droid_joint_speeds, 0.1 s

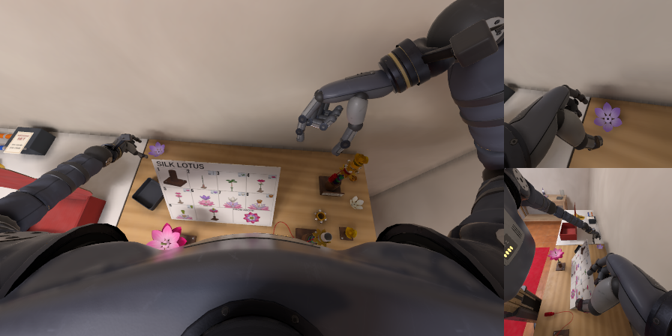R joints 47 54 -27 132 113 -86 20, 299 -127 504, -50 20 -84, 46 89 -6, 35, tips 15 12 125, 15 81 126, 6 44 74, -10 40 66, -22 39 59. L joints 14 58 -42 71 39 -18 63, 522 485 95, 19 -28 -94, -86 -51 -2, 50, tips 15 -3 124, 15 -91 125, 6 -44 74, -10 -40 66, -21 -39 60. Torso joints 918. Base. Head 0 66. Camera 110 0 806, 41 0 -91, 0 -100 0

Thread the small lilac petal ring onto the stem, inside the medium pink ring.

[-1.05, 0.91, 1.07, 0.00, 0.40, 0.30, -0.98, 0.64, 0.000, 0.000, 0.000, 0.000, 0.000, 0.000, 0.000, 0.000, 0.000, 0.000, 0.000, 0.000, 0.000, 0.000, 0.000, 0.03, -0.16, 0.06, -0.24, -0.04, -0.03, 0.10, 0.48, 0.000, 0.000, 0.000, 0.000, 0.000, 0.000, 0.000, 0.000, 0.000, 0.000, 0.000, 0.000, 0.000, 0.000, 0.000, 0.005, 0.000, 0.000, 0.00, 0.00, 0.00]
